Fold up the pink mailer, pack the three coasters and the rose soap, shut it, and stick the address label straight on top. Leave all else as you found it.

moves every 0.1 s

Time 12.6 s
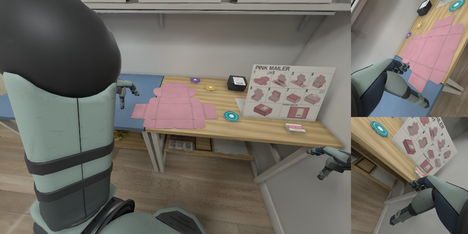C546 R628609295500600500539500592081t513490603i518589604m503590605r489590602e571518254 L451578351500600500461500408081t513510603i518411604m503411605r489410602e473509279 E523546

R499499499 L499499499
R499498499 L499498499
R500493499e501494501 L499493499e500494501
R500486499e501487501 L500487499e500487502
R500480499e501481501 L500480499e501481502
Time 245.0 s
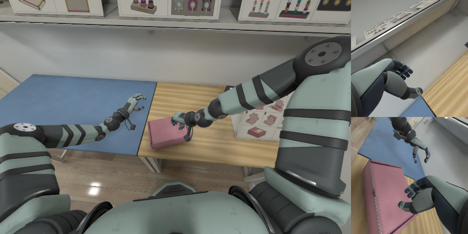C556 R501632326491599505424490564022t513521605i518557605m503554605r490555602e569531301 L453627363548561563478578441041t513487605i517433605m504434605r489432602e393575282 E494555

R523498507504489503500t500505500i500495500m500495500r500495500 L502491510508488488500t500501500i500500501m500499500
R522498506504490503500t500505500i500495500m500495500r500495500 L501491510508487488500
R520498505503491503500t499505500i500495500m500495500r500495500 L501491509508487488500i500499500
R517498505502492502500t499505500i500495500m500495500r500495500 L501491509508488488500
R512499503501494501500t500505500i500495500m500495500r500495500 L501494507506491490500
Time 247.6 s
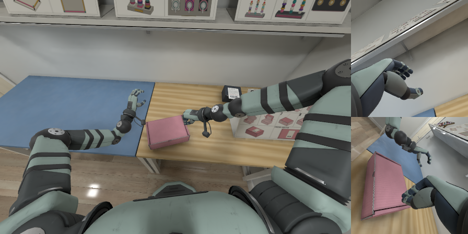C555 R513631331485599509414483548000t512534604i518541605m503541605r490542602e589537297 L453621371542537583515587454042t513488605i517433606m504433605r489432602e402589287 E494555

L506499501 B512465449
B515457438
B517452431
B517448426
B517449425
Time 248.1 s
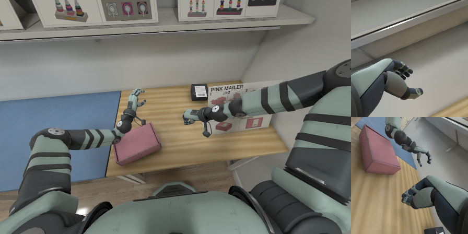C556 R513631330484598508414482548000t512534604i518541605m503541605r490542602e592537294 L453621370542537583514587454042t513488605i517433606m504433605r489432602e404589289 E494555

B516450427
Ri501500500 B515455433
B513461443
R498499498501500500500 B511469455
Rt500503499i500501500 B508480470
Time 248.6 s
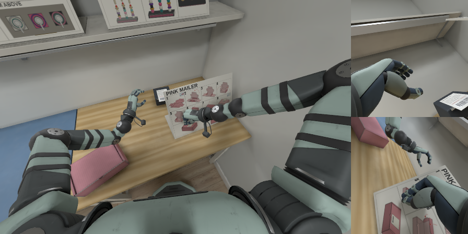C556 R512631330484598508414482548000t512534604i519541605m503541605r490542602e588537295 L452621370541537583514587454042t513488605i517433606m504433605r489432602e400589287 E494555

B504490486
hold
hold
Rt501504499
hold
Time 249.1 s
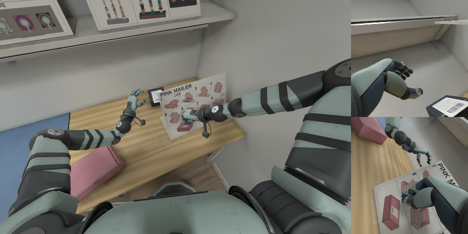C556 R512631330485598509414482547000t511534604i518541605m503541605r490542602e588537296 L453621370542537583515587454042t513488605i517433606m504433605r489432602e400589286 E494555

hold
hold
hold
hold
hold
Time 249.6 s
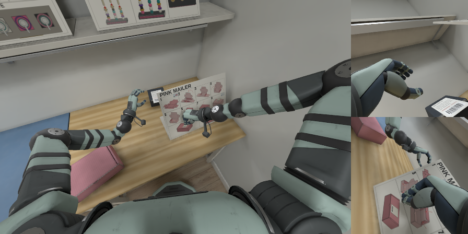C556 R512631331484598509414482547000t511534604i518541605m503541605r490542602e587537296 L453621370542537583514587454042t513488605i517433606m504433605r489432602e400589286 E494555

hold
hold
hold
hold
hold
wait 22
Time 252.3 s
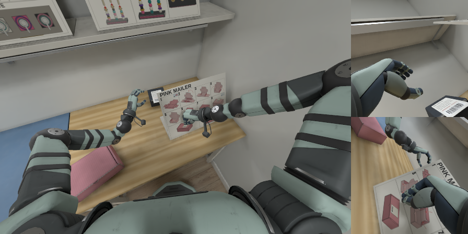C556 R512631331484598509414482547000t512534604i518541605m503541605r490542602e587537296 L453621370542537583514587454042t513488605i517433606m504433605r489432602e400589286 E494555

L506513501
L512527504
L518538507499500500500
L520541508
L521539509499500500500
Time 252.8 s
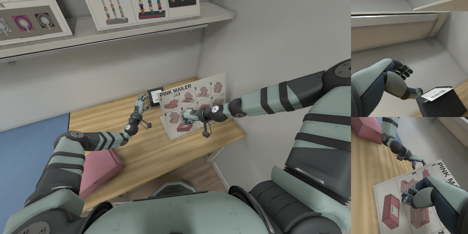C556 R512631331484598509414482548000t512534604i518541605m503541605r490542602e587537296 L459636373542538583514587453042t513488605i517433606m504433605r489432602e409600288 E494555

Ri500499500 L521533510
L519523511
L516516510
L509508506
Rt501504499i499498499 L503502501
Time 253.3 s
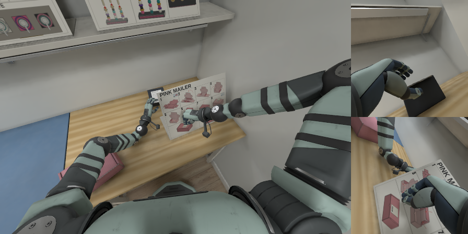C556 R512631330484598509414482547000t512535604i519542606m503541605r490542602e587537296 L468648379542538582515587452042t513488605i517433606m504433605r489432602e423612289 E494555

hold
hold
hold
hold
L505500508498500499500t500496500i500504500m500503501r500504500
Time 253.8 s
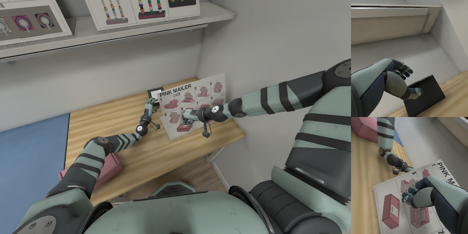C556 R512631331484598509414482547000t512535604i518543605m503541605r490542602e587537296 L468648379542539582515587452042t513488605i517433606m504433605r489433602e423612289 E494555

L509501516496500499500t500495500i500505500m500504501r500505500
L511500518495500498500t500495500i500505500m500505500r500505500
L509500515496499499500t500495500i500506500m500506500r500505500
L505499508t500495500i500506500m500506500r500506500
L501499502499500500500i500506500m500505500r500506500
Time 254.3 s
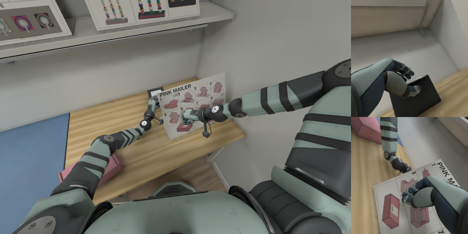C556 R512631330484598509414482548000t512535604i518543605m503541605r490542602e587537296 L472649387542543580517583447028t513482605i517441606m504440606r489440602e429612291 E494555

Rt501504499 Lt500496500i500506500m500506500r500506500
Lt500495500i500506500m500506500r500506500
L500499498t500495500i500506500m500506500r500506500
Lt500495500i500506500m500506500r500506500
Lt500495500i500506500m500506500r500501499
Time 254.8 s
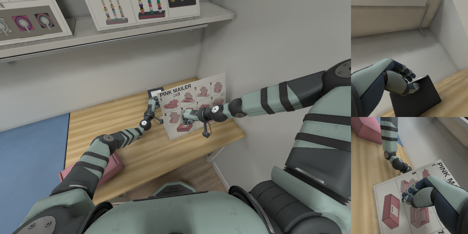C556 R512631330484598509414482547000t512535604i518543605m503541605r490542602e587537296 L472648387542543580517583447013t513475605i517450606m504449606r489447603e429611291 E494555

Lt500495500i500507500m500506500
Lt500495500i500507500m500506500
Lt500494500m500501499
Lt500494500
Lt500493499
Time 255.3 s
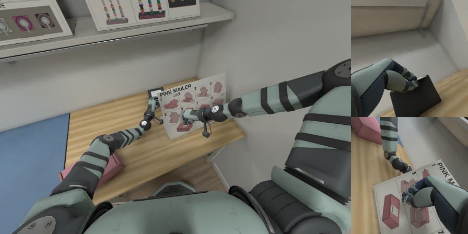C556 R512631331484598509414482547000t512535604i518543605m503541605r490542602e587537297 L472648387542543580516583447003t513470606i517458605m504450606r489447602e428611291 E494555

Lt500495498i500504498m500505498
Lt501489496i500508497m500507498r500501500
Lt502483493i499511496m500508497r500502500
Lt502480492m500508497
hold
Lt502483493i498510495r500502499
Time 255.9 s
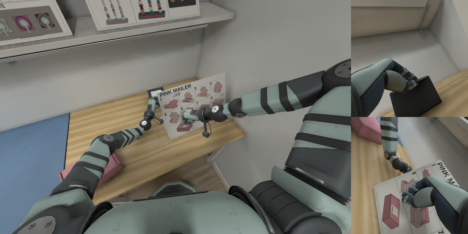C556 R512631331484598509414482547000t512535604i518543605m503541605r490542602e587537297 L472648387542542580517583447000t513467604i518460605m503452606r489448602e429611291 E494555

hold
hold
L501499498
L500495497500500500500
L499490495502500501500
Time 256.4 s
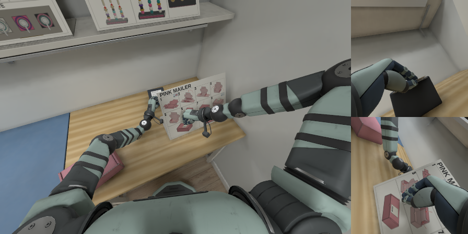C556 R512631331484598509414482548000t512535604i518543605m503541605r490542602e587537296 L472647387542542580517583447000t513467604i519460605m503453606r489449601e428610291 E494555

L496484493504500501500
L488474491505500501500
L480466491506500502500t502490497i498509496m500502499r500499501
L474461490e466474499
L472461489503500501500
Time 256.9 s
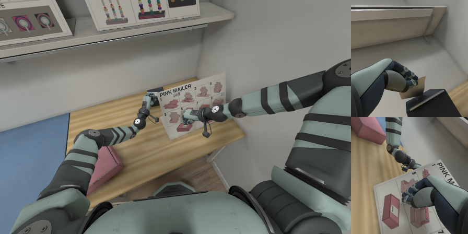C556 R512631330484598509414482547000t512535604i518543605m503541605r490542602e587537296 L466636384541538583514587454000t513466604i520460605m503454605r489449602e416601292 E494555

L473465486t502489496i496510496r500501500
L475472481501501500500
L476478472500503499500
L476481463500506499500
L481488456500510500500r500501500
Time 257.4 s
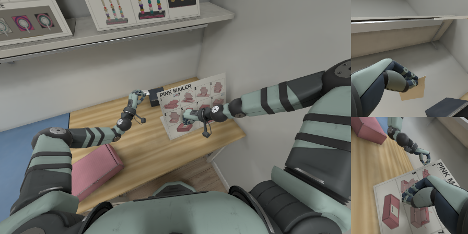C556 R512631330484598509414482547000t512535604i518543605m503541605r490542602e587537296 L453621373543536583513588454000t513467604i520461605m503454605r489449602e399588285 E494555

L488494453500512500500t502486495i496511495m501503499r501502500e470492473
L494498459500511500500t503485494i496512494m501504498e475498474
L496500469500508500500t503484493r500502499e483500480
L499500483500505500500r500502499
Lt503486495i498511495m500502499
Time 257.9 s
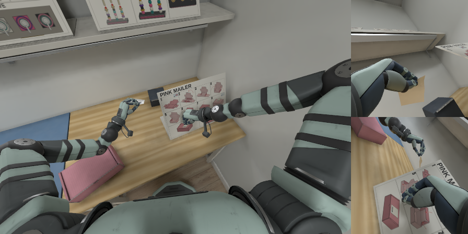C556 R512631331484598509414482547000t512535604i518543605m503541605r490542602e587537297 L448618354556536574505588453000t513467604i518460605m504455605r490451602e388585274 E494555

L501500499t503489496i498509496m500501500r500501500
hold
Lt504489496i500508496
Lt505488496i501508497 B498501507
B495502518
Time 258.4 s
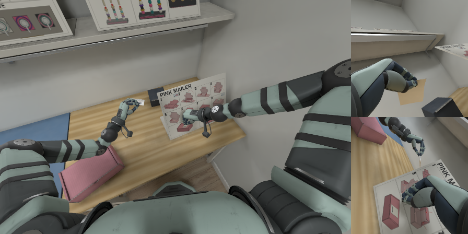C556 R512631330484598509414482547000t512535604i518543605m503541605r490542602e587537296 L448618353556536574505588453000t512467604i516460605m504455605r489451602e387585274 E494555

B491503532
B487505545
B483506556
B481507564
B479507572
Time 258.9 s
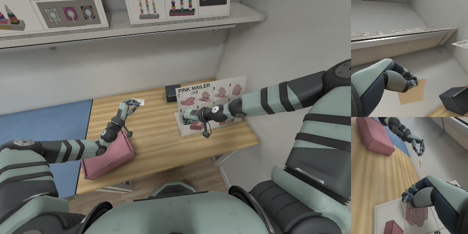C556 R512631330484598509414482547000t512535604i518543605m503541605r490542602e585537297 L448618353556536574505588453000t512467604i517460605m504455605r489451602e386584269 E494555

B478507576
B477507580
Lt505489496i500510496m499500500 B477507578
B478507574
B479507570
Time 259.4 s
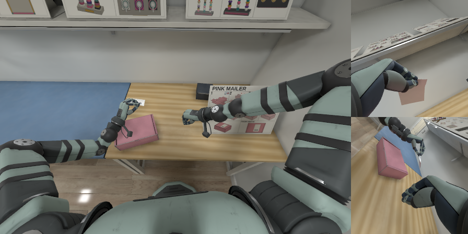C556 R512631331484598509414482547000t512535604i518543605m503541605r490542602e585537297 L449618353557536574505588453000t513467604i519460605m504455606r489451602e386585270 E494555

Li496510496r500502499 B482507563
B485506552
B488504540
B492503527
B496501514
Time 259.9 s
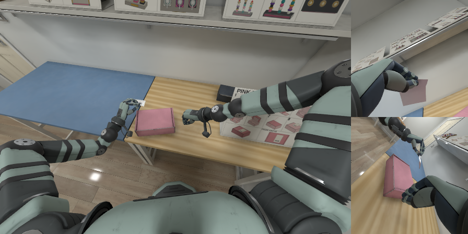C556 R512631331485598509414482547000t512535604i518543605m503541605r490542602e588537297 L449618354557536574505588453000t514468604i520461605m503454606r489452601e388585275 E494555

hold
hold
hold
hold
hold
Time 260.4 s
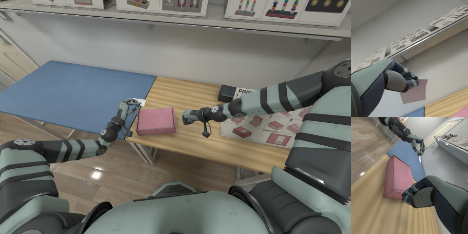C556 R512631331484598509414482547000t512535604i518543605m503541605r490542602e587537296 L448618353556536574505588453000t514468604i520461605m503454606r489452601e387585274 E494555

R495501510500496499500 L510504494501499497500e505512503
R490504524500493499500 L521510491501498494500e510526504
R486506535499490499500 L530516489502497491500t502487495i496510495m501502499e516539504
R484507540499488499500 L534517487503496490500t502488496e522548502
R483506541500487498500 L535517485503496489500e525549499
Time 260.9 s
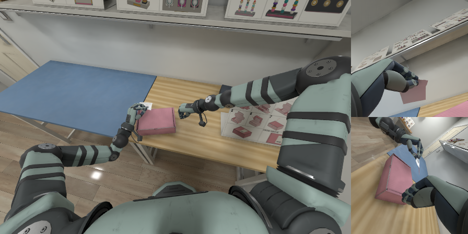C556 R507633344485599506408484536000t512535604i518543605m503541605r490542602e578541303 L459624349557528577517588456000t514468604i521461604m504455606r489452601e393599275 E494555

R484506538500488498500 L533516485503496490500m500501500e527547495
R487504530500490499500 L526513488502497492500e524539493
R491503522500493499500 L520510491502498494500e519529493
R495501512 L511504495501499496500e511516496
R498500503501499500500
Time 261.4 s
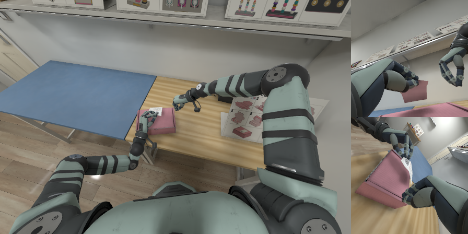C556 R500636358487599503403487521000t512535604i518543605m503541605r490542602e567549310 L471630345556518581531586459000t514468605i521462604m504454606r489452601e404617272 E494555

R500499499
hold
hold
hold
hold
R501500500
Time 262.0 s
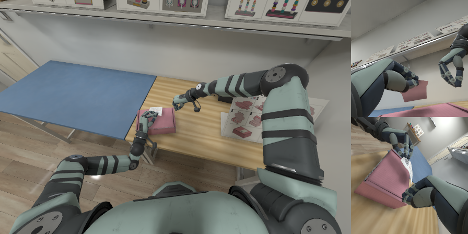C556 R500636358487599503403486521000t512535604i518543605m503541605r490542602e567549310 L471630345556518581531586459000t514468605i521462604m504454606r489452601e404617272 E494555

hold
hold
Li495508496m500502498r501502499
hold
L501503498
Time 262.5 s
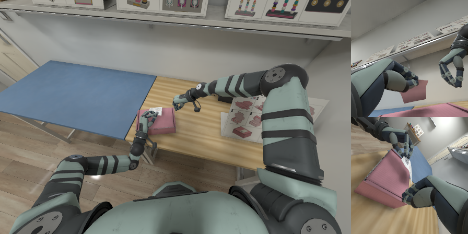C556 R501636358487599503403486521000t512535604i518543605m503541605r490542602e567549310 L471630345556518581531586459000t514468605i520461604m504455605r490452601e404617272 E494555

L501510497e503510493
L501516495500501500500e504514487
L501516493m500501500r500501500e504515486
L501514492e504513488
L501513492501500500500e505512490
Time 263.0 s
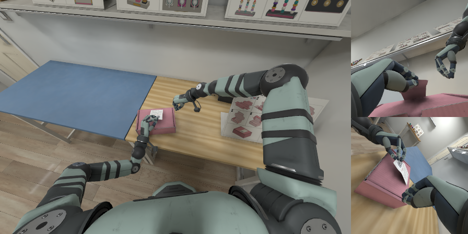C556 R501636359487599503403486521000t512535604i518543605m503541605r490542602e567549310 L471637342557518580531586459000t514468605i520461604m504454605r490452601e405623267 E494555

L501511494e506510491
L501510495501500500500e506509492
L501508496e504507494
Rt501505499i499496499
hold
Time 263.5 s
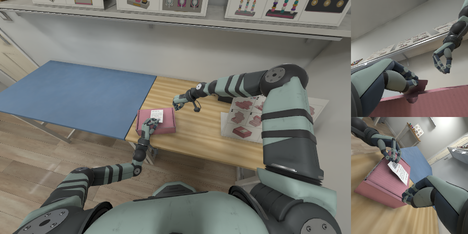C556 R500636359487599503403486521000t512536604i518543606m503541605r490542602e567549310 L472641341557517581531586460000t514468605i520461604m504454605r490452601e408627263 E494555

hold
Rt501502499i500498499
hold
Rt501502499
Rt501503499
Rt501504499
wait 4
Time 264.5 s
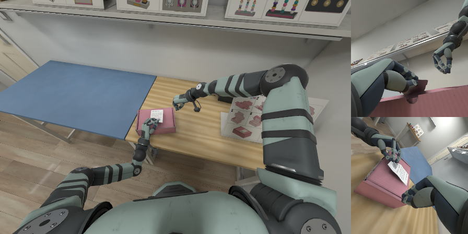C556 R500636359487599503403486521000t511534605i518541605m503541605r490542602e567549310 L471641341557517581531586460000t514468605i520461604m504454605r490452601e408627263 E494555

hold
hold
hold
hold
Rt501503499
hold
hold
Ri501501500
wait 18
Ri500501500
hold
hold
hold
hold
hold
hold
hold
hold
hold
hold
hold
hold
hold
hold
R486500497 L499499499501499500500
R470501495 L498499499501498500500e501503496
R456503493 L497500499500498500500e501504494
R451504492 L496500499500498500500e500503494
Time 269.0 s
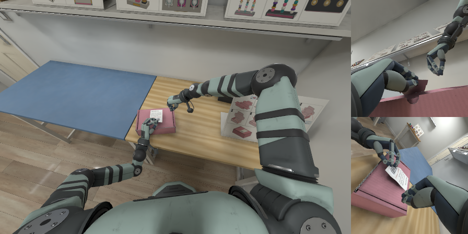C556 R490637357487599503403486521000t512534605i518541605m503541605r490542602e560550312 L471641341555517582531587461000t514468605i520461604m504454605r490452601e408628262 E494555

R450506491
R453508493
R464514494
R477518496
R490518498
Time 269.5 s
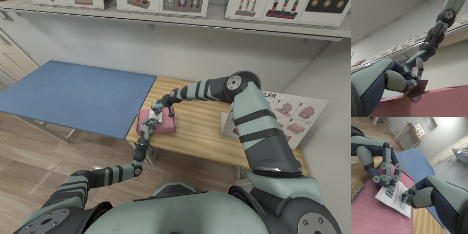C556 R469643354487599503403487521000t512534605i518541605m503541605r490542602e545557314 L470641341554516583532587462000t514468605i520461604m504454605r490452601e408628261 E494555

R498514499
R502508498t501504499 Lt504486495m500503498r499500500
R502506498t501508497i500498499m501498499 Lt504484494i496511495m500503498
Rt501508497i499497499 Lt505483493i496512494m500503498
Rt502510496i499495498m500497499 L500498498500500500500t505482493
